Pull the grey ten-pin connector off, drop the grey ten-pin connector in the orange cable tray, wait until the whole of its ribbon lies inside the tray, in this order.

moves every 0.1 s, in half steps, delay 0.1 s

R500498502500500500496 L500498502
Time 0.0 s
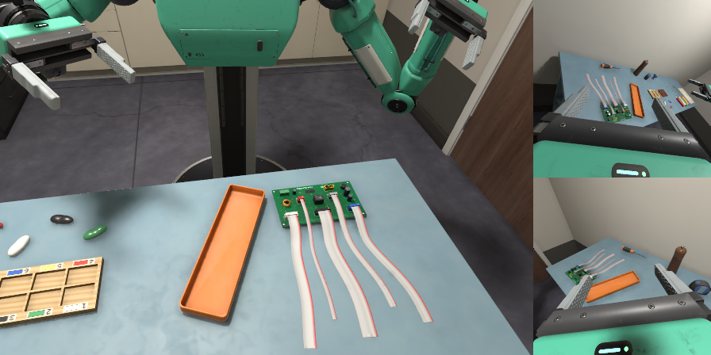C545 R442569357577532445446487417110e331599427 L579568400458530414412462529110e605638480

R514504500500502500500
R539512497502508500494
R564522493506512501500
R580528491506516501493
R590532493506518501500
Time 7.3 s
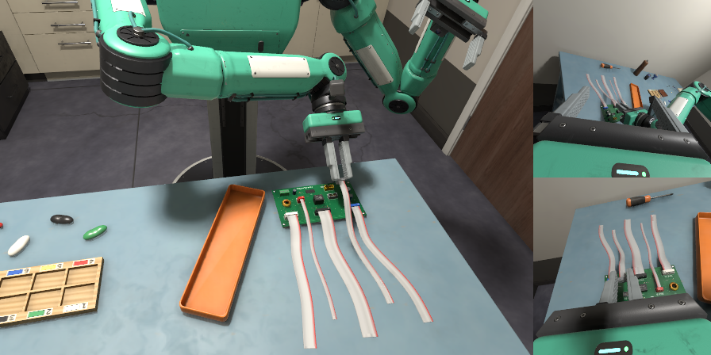C545 R541620369518558420402500478016e450568372 L580568400458530414413461529110e606638480

R511416463e490450497
R512408455
R515406450
R516406448
R514408447
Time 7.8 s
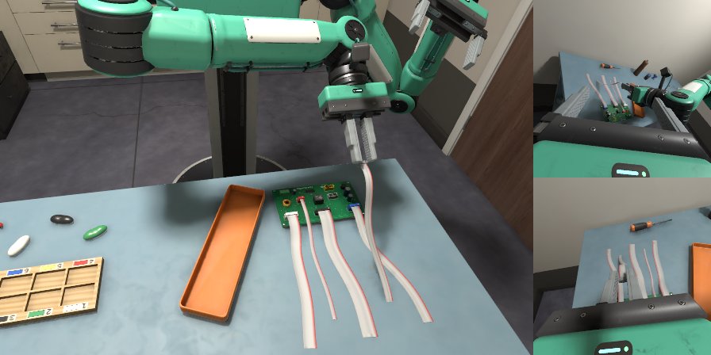C545 R545598357518557420402500478016e447555371 L580568400458530414413461529110e605638480

R503412450500502500500
R491422452500506500500
R474432454498508498500
R460444458498510498500
R443458464500514500500
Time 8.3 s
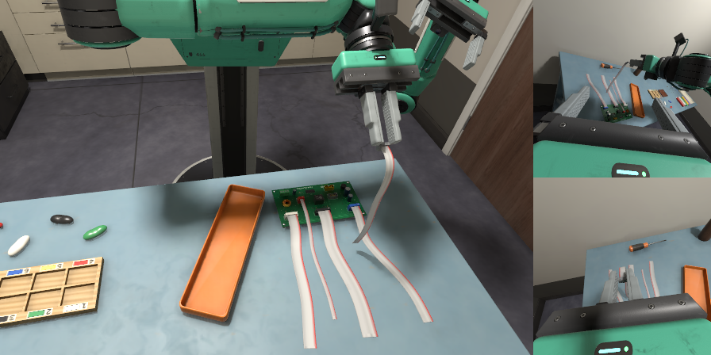C545 R543577344514557419402500483016e444545372 L580568400458530414413461529110e605638480

R428468467500518500500
R411480469500520500500
R397488471500524500500
R391494474500526500500e434490493
R390496476500526502500e432484496
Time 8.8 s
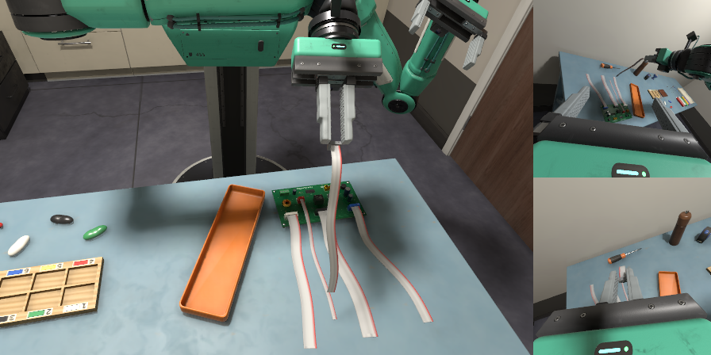C545 R521572334500557418400501501016e430541369 L580568400458530414413461529110e605638480

R392498479500524502500e435470503
R398502479500524500500e437470505
R409508483500522500500e446466509
R421516487500518500500e456476508
R439522491500514500500e465496503
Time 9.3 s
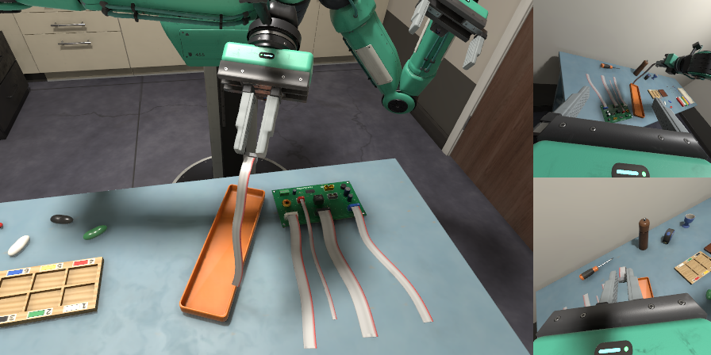C545 R494573329482557420402500522016e412534370 L579568400458530414413461529110e605638480

R452530497502512500500
R468538510502508500500
R484546524500504500500e502506498
R497550538502502500500e512490502
R505552549e522496499
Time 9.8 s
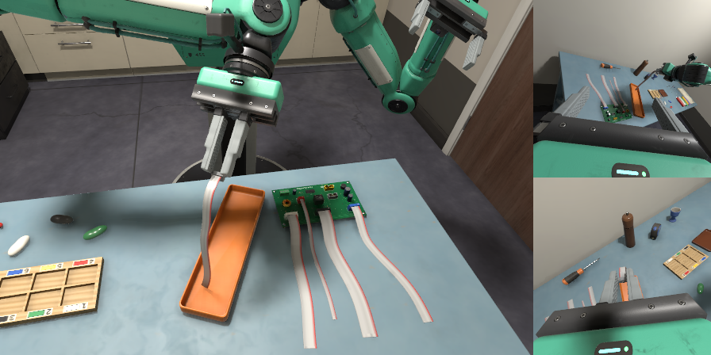C545 R486583331476557422404500529016e406535370 L579568400458530414413461529110e605638480

R512558560504500499500e532492501
R512562568507500497500e538498499
R516562575508500497500e546490503
R515568579508500497500e547506499
R513574577510500497500e542532492
